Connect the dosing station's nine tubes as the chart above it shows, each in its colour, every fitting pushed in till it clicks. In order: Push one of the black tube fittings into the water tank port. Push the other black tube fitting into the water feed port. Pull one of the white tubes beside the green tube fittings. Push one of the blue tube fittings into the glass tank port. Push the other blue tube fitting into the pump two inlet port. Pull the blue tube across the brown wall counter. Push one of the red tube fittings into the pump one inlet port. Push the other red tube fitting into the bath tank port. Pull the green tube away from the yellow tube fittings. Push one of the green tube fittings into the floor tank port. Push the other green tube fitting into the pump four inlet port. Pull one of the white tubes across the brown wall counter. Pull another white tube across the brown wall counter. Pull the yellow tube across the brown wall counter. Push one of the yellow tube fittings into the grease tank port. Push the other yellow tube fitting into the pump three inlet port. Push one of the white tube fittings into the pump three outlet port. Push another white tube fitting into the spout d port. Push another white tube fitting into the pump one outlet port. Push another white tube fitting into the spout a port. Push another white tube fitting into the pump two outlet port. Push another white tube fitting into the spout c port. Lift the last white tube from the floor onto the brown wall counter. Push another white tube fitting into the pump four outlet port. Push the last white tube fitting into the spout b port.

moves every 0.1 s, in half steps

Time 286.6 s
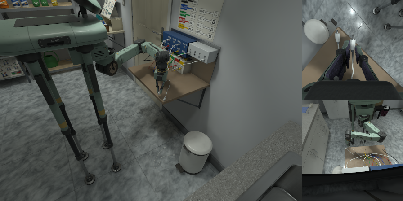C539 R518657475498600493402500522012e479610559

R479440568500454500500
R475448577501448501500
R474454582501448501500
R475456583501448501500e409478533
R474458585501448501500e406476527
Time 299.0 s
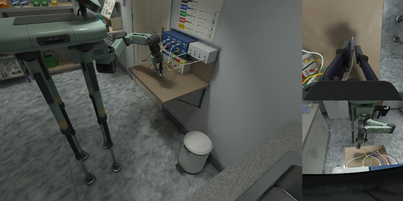C539 R519642510522597504412521458013e446602573

R531438486497450506500
R541438491496448504500
R550446499496448504500
R554450506496448504500e540448467
R558454511496448504500e537452467
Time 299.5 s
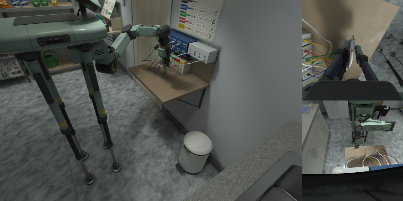C539 R530627509514599509439515422013e458587565

R558456511496450501500e537460467
R558458511494450500500e537466467
R558458513494448500500e536466465
R559456512494448500500
R558458511494450500500
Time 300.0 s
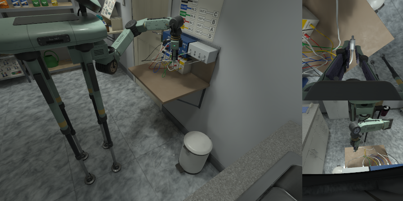C539 R545615512507599508481509402013e468577555

R559460512494450500500
R559462512496450499500
R563468514496448499500e540480455
R566478514494450497500e543486455
R568498515494450497500e544500462
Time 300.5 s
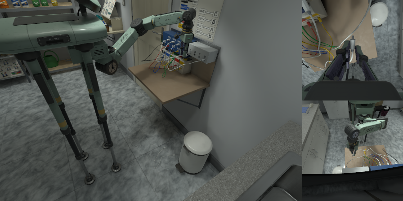C539 R562606515504600505527504404013e480573544

R568518515496452496500
R570534521499464496500
R573540526499480496500
R563534525500492497500
R546524519
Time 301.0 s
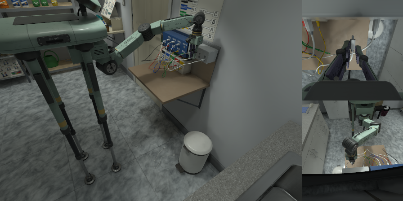C539 R579613520504600503552500415013e492579535

R524512510501500499500
hold
hold
hold
R506498506
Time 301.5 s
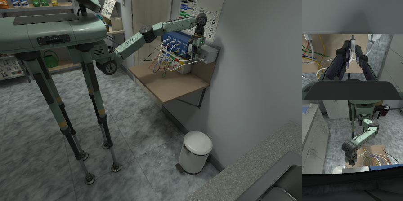C539 R582614521505600504552501415013e495581533

R510498510500498500500
R513500510
R514500509
R514500509
R514500509
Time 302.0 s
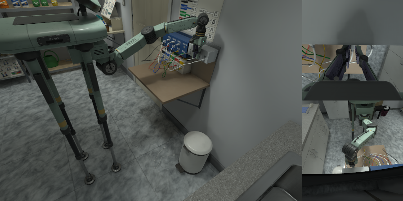C539 R585614524504600503553501415013e497582530

R515500510
R517500512
R515500510
hold
hold
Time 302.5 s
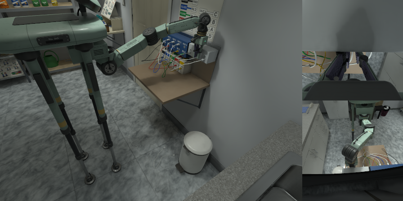C539 R587614525503600503553501415013e500583526

hold
R501502501
R497502500
R496500499e489490511
hold
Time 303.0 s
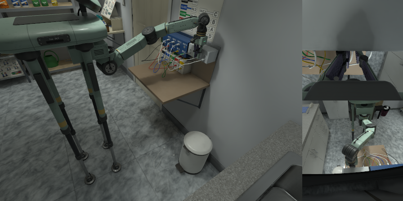C539 R587614525505600504553500415013e498582528

hold
hold
R499500499500500500515
R500500500500500500511
hold
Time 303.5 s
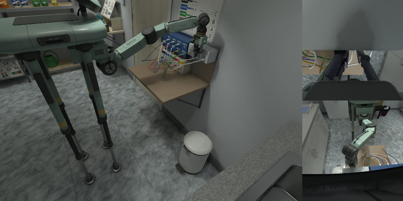C539 R587614525505600504553500415023e498581528

hold
hold
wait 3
R493482496
R487464490
R482454473500504500500
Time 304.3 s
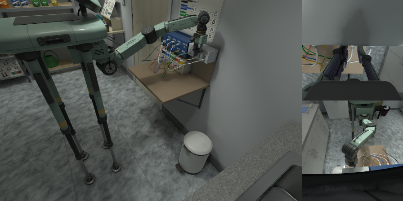C539 R586611524505600504553500415024e498580528

R477456453499512501500
R471462425500526503500
R466472402500538503500e484474496
R460482385499546501500
R458492382499548501500
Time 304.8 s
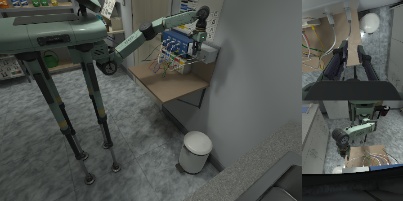C539 R578602503505600503530501405024e494574527

R455506382499548501500
R453520381499550501500e503500497
R452532385499548501500e503502497
R452538388499548504500
R450542389499548504500
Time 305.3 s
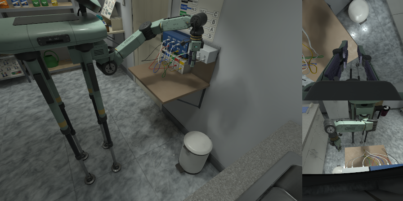C539 R565607473505600501486501401024e495574526

R449544388499550501500e523518480
R449544388499550501500e524516473
R449544385499550501500e529516464
R450544386500548503500e533522457
R450544386500548503500e533520448
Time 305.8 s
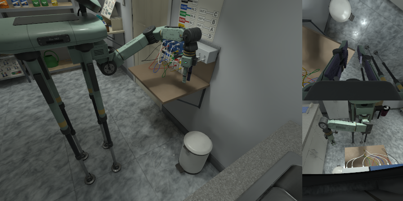C539 R552619443503600499445501417024e502579518

R450544392499548501500
R446546393499548501500
R442548397499548501500e529526441
R439550400500548503524e525522437
R436552403499548501500e523524435
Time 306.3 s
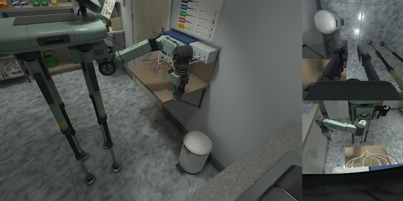C539 R537631416501600499415500447024e510585502

R432556404500550500500e522530434
R428560411500548500500e519532434
R423562416500548500500e515532432
R420562421499548501500e512534432
R417566424499550501500e509536432
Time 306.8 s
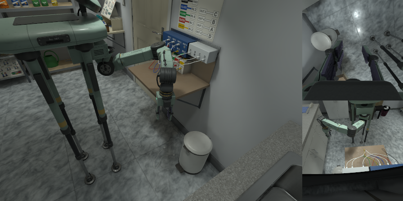C539 R517647393500600499401500489048e514593484

R416568431500548500500e505534431
R416568437500546500500e501532432
R412570438500548500500e498538429
R413568440499548501500e494538428
R409572438500550500500e490542423
